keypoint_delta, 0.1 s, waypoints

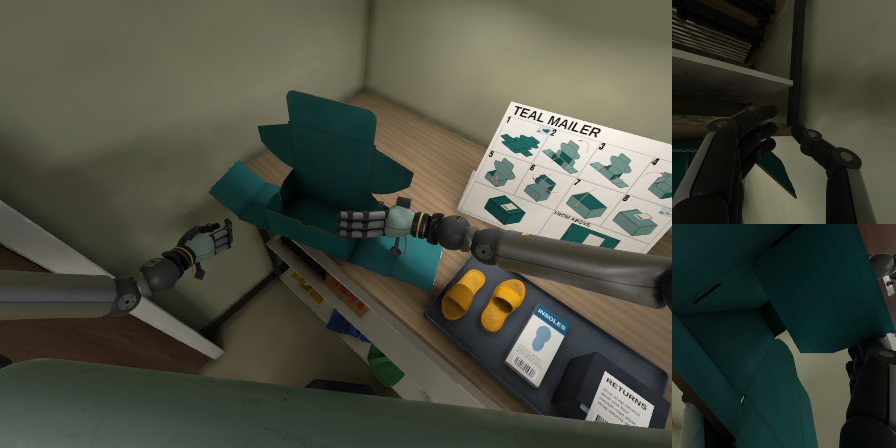R 49 560 439, -90 17 40, -43 -43 -79, 126, tips 0 -83 141, 23 82 142, 0 81 143, -23 82 143. L -336 680 468, 23 46 86, -96 0 26, 16, tips 0 18 145, 23 -16 147, 0 -16 147, -23 -16 147. Base. Head 6 54. Camera 1481, 0 81 58, 100 0 0

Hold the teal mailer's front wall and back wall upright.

R499511495505497506500506503t500502501i500486506m500500500r500500500 L500500500495501501503501499t500500501i500500500m500500500r500500500 B500500500 E499500
